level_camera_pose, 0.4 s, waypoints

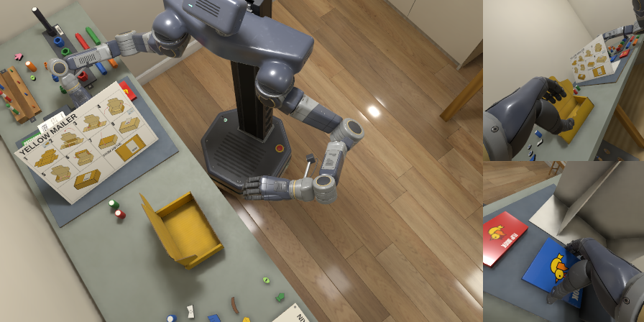R -681 1466 767, 1 100 0, 60 -1 -80, 96, tips 16 -13 123, 21 104 124, 4 104 125, -12 104 122, -28 96 107. L -21 1260 363, -57 82 5, 82 57 -9, 49, tips 14 -15 124, 21 -79 125, 4 -79 125, -13 -79 122, -27 -82 110. Base. Camera 2372, -5 94 34, 100 5 0
R330867442501600500560499420096t500500500i500500500m500500500r500500500l500500500 L495815341443582505582557491049t500500500i500500500m500500500r500500500l500500500 B500500500

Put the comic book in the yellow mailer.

R332857442501600498560497420086t501521505i499488503m500496501r500498501l500501499 L495815341443582505581557490050t500499500r500501500l500501500
